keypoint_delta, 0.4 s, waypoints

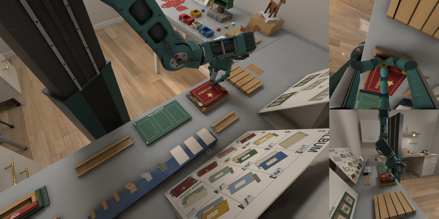R 235 552 552, 0 100 -1, 43 -1 -90, 13, tips 0 -15 152, 13 7 151, -13 7 152. Base. Camera 607, -1 82 57, 100 1 0

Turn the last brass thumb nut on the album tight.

R500500500523499489476499513t500516492i482490489m518489488 B499500500
